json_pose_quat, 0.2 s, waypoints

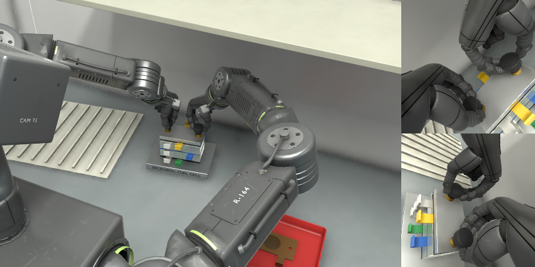R 630 -45 921, -1 -2 -100, 47 88 -2, 19, tips 5 24 103, 21 56 105, 5 55 104, -8 34 53, -18 33 48. L 614 37 922, -2 1 -100, -100 0 2, 20, tips 17 -22 104, 20 -54 105, 5 -56 105, -8 -34 54, -18 -33 49. Base. Camera -169 -349 1575, 74 27 -62, 38 -92 4
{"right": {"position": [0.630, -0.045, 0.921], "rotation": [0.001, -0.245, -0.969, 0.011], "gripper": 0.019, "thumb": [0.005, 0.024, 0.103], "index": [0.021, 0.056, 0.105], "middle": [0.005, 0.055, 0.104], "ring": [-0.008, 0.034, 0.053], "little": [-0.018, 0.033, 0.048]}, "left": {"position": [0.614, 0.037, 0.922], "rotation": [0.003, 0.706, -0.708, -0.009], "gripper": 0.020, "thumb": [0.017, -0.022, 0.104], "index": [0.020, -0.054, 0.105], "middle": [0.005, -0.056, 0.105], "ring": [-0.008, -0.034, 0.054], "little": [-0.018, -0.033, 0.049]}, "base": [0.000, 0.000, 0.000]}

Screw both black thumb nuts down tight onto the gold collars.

{"right": {"position": [0.629, -0.044, 0.922], "rotation": [0.001, -0.499, -0.867, 0.001], "gripper": 0.001, "thumb": [0.012, 0.036, 0.101], "index": [0.019, 0.050, 0.103], "middle": [0.005, 0.051, 0.102], "ring": [-0.008, 0.034, 0.052], "little": [-0.017, 0.033, 0.046]}, "left": {"position": [0.615, 0.038, 0.923], "rotation": [0.002, 0.484, -0.875, -0.004], "gripper": 0.002, "thumb": [0.011, -0.037, 0.100], "index": [0.019, -0.047, 0.103], "middle": [0.005, -0.049, 0.102], "ring": [-0.008, -0.034, 0.052], "little": [-0.017, -0.033, 0.047]}}
